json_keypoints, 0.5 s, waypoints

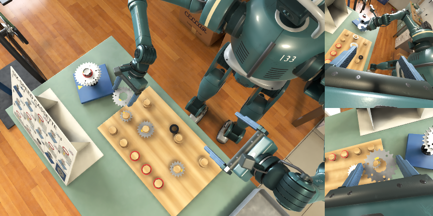R 460 -351 168, 61 -12 -79, -19 -98 -1, 85. L 443 33 449, -26 -81 -53, -95 11 30, 110. Base. Camera 665 -16 1084, -27 -18 -95, -61 80 2
{"right": {"points": [386.8, -337.4, 262.1, 469.9, -299.9, 168.2, 449.7, -402.5, 167.6]}, "left": {"points": [473.9, 130.0, 512.1, 381.2, 40.0, 468.1, 504.5, 25.8, 429.5]}, "base": [0.0, 0.0, 0.000]}

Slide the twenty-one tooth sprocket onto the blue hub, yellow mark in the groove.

{"right": {"points": [401.9, -475.4, 263.9, 489.5, -481.9, 169.5, 432.5, -557.1, 169.0]}, "left": {"points": [473.9, 130.1, 512.3, 381.2, 40.1, 468.2, 504.5, 25.9, 429.6]}}
